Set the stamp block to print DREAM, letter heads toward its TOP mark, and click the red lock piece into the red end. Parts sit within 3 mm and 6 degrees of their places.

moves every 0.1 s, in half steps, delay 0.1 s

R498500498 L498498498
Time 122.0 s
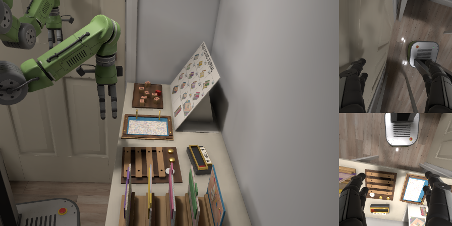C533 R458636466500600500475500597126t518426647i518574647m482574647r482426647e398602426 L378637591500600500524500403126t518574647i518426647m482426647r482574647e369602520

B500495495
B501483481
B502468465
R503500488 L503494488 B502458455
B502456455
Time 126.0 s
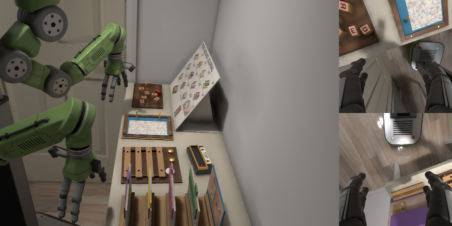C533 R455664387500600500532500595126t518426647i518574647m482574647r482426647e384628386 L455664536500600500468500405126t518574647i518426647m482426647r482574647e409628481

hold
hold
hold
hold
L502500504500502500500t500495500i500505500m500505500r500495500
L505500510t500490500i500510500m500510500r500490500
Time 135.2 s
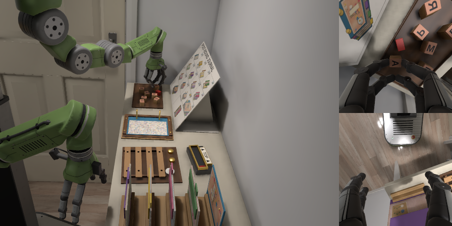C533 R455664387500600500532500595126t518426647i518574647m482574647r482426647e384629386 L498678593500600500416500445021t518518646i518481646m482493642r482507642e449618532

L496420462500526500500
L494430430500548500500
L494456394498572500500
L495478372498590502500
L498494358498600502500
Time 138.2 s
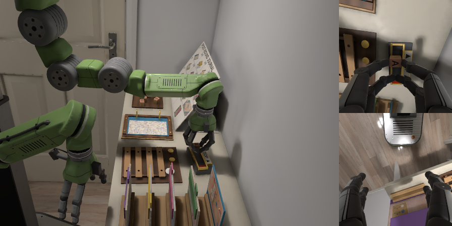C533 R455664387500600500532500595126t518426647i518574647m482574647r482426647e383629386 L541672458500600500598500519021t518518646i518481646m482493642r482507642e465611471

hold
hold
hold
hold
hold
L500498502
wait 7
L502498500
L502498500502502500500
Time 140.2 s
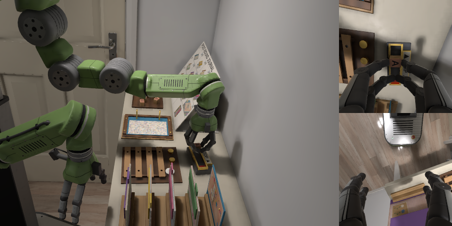C533 R455664387500600500532500595126t518426647i518574647m482574647r482426647e383629386 L542674458500600500598500519021t518518646i518481646m482493642r482507642e466613471

L498510500
L498510500
L498510500
L498508500
hold
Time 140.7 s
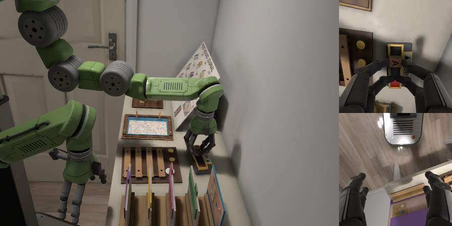C533 R455664387500600500532500595126t518426647i518574647m482574647r482426647e383629386 L542676458500600500598500519021t518518646i518481646m482493642r482507642e466614471

hold
L496500500
hold
Lt500493498i500510497m500502500r500498500
L498498500t500499500i500502500m500501500r500499500
L498496500t500501500i500499500m500499500r500501500
Lt500501500i500499500m500498500r500502500
Lt500502500i500498500m500498500r500502500
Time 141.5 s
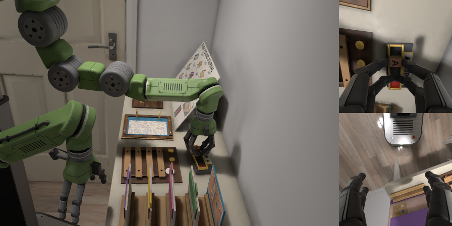C533 R455664387500600500532500595126t518426647i518574647m482574647r482426647e383629386 L542677458500600500598500519024t518519647i518479647m482493642r482507642e466615471

Lt500502500i500498500m500497500r500503500
L498492500t500508500i500493500m500488502r500512502
L498478498t500509500i500491500m500483503r500517503
L496460500i500493500m500483503r500517503
L494440506500496500500m500488502r500512502
L483434521498488500500
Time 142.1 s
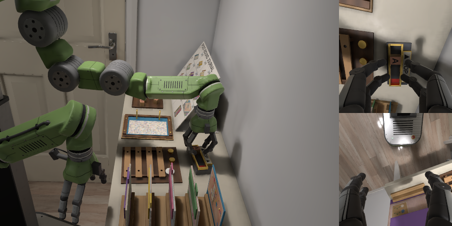C533 R455664387500600500532500595126t518426647i518574647m482574647r482426647e383629386 L542673458500600500598500519042t518529647i518471647m482477645r482523645e466613471

L463438548494474498500m500496501r500504501
L442456575490458497500
L429476598488448495500
L424492608488442495500
L424498612488440495500
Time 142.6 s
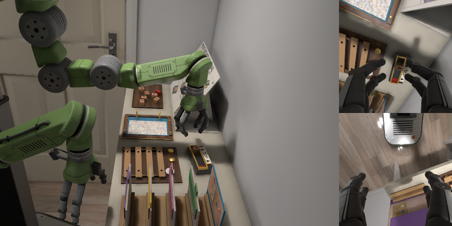C533 R455664387500600500532500595126t518426647i518574647m482574647r482426647e383629386 L531660475505600493587499549044t518530647i518470647m482470646r482530646e450615481

L428498614488440493500
L430498616489440491500
L432498618491438490500
L436498620493438490500
L439498624495440488500
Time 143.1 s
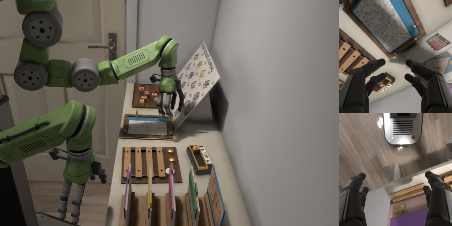C533 R455664387500600500532500595126t518426647i518574647m482574647r482426647e383629386 L515659501517598489555500583044t518530647i518470647m482470647r482530646e434622487

L445500625495440486500
L449500627497440486500
L453498629499440486500
L455500631501440486500
L459506630503444488500
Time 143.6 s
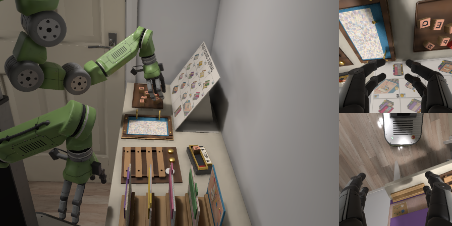C533 R455664387500600500532500595126t518426647i518574647m482574647r482426647e384629386 L502659533533594498505500600044t518530647i518470647m482470647r482530646e424629492

L463518628503450490500
L469532622504460492500
L474546608504472494500
L481552583504484496500
L487550557
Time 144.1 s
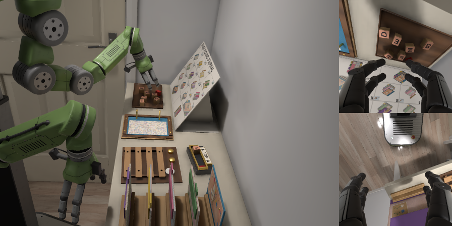C533 R455664387500600500532500595126t518426647i518574647m482574647r482426647e384629386 L494667567539591514466501594044t518530647i518470647m482470647r482530646e425635502

L492540531
L495526514
hold
hold
hold
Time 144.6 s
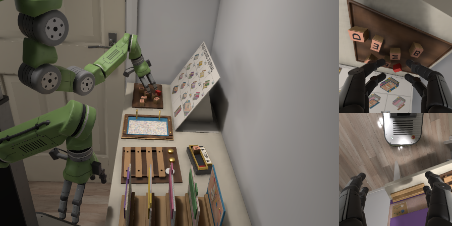C533 R455664387500600500532500595126t518426647i518574647m482574647r482426647e383629386 L492674574539591515464500593044t518530647i518470647m482470647r482530646e425636503

hold
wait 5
L498498496
hold
hold
hold
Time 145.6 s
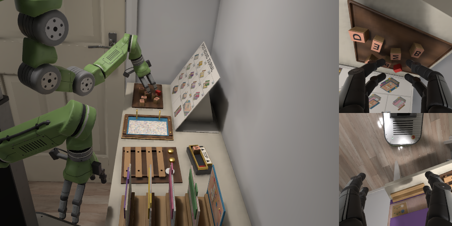C533 R455664387500600500532500595126t518426647i518574647m482574647r482426647e384629386 L492674573539591515464500593044t518530647i518470647m482470647r482530646e425636503

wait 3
L498514500500496498500t500494500i500506500m500505500r500495500
L498528500t500488500i500511500m500511500r500489500
L498528500500496500500t500488500i500512500m500512500r500488500
L500514500t500494500i500510500m500511500r500489500
Lt500496500m500505500r500495500
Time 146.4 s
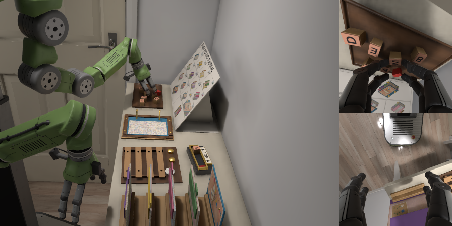C533 R455664387500600500532500595126t518426647i518574647m482574647r482426647e384629386 L493679574539591516462500592023t518519647i518480647m482481647r482519647e424638502

L498500498t500497499i500504499m500502499r500498499
Lt500492497i500509496m500507497r500494497
Lt500487495i500516494m500512495r500488495
Lt500487495i500518493m500513495r500487495
Lt500487495i500518493m500510496r500490496
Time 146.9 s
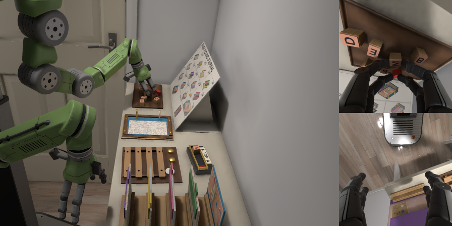C533 R455664387500600500532500595126t518426647i518574647m482574647r482426647e384629386 L493679574539591516462500592021t518518647i518481647m482491643r482510643e424638502

Li500519493m500505498
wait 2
L498480498
L498462498
L498438496
L497424490500498500500
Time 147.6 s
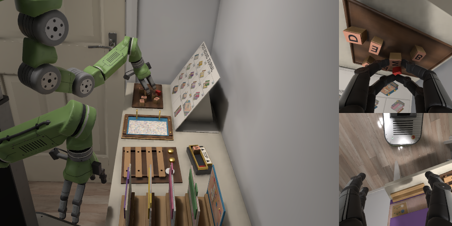C533 R455664387500600500532500595126t518426647i518574647m482574647r482426647e384629386 L493676574539591516462500592021t518517647i518481647m482494642r482506642e424637503

L500420464500490500500
L504432434500480500500
L509456401500468500500
L512478381500460500500
L517494371498458500500
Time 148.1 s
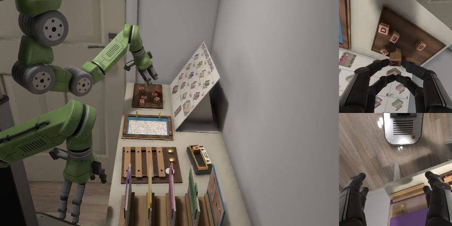C533 R455664387500600500532500595126t518426647i518574647m482574647r482426647e384629386 L494659562537590522450500586021t518517647i518481647m482494642r482506642e423634496

L521500371498458500500
L525502374498458500500
L529502378498456500500e498498472
L538500382500456498500e519490481
L544500383500458500500
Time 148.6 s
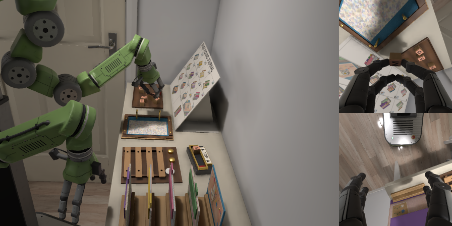C533 R455664387500600500532500595126t518426647i518574647m482574647r482426647e384629386 L499659530526591534421500562021t518517647i518481647m482494642r482506642e419637484

L552500387498458500500
L558500391498458498500
L564500394498458498500
L570500396498458500500
L577496400498458500500
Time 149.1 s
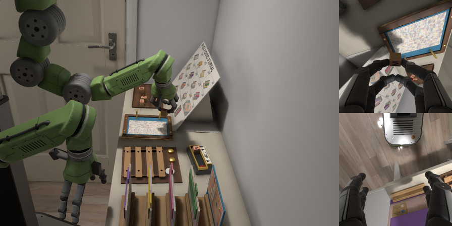C533 R455664387500600500532500595126t518426647i518574647m482574647r482426647e383629386 L513659502512590541404500528021t518517647i518481647m482494642r482506642e434632479

L579498404498460498500
L579508412498462498500e606454456
L576518420498466498500e596454459
L561528437498472498500
L546532453498480498500
